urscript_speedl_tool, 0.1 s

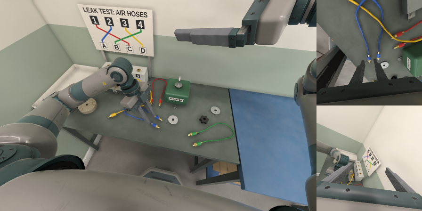R 88 102 335, -69 29 67, 54 -41 74, 128. L -41 506 287, 34 93 -17, 48 -1 88, 34. Camera 1397, 0 82 58, 100 0 0

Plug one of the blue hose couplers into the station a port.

speedl(in_tool([0.000, 0.000, 0.000, 0.00, 0.00, 0.00]), a=5) # right
rq_move(0) # right
speedl(in_tool([0.000, 0.000, 0.000, 0.00, 0.00, 0.00]), a=5) # left
rq_move(188) # left
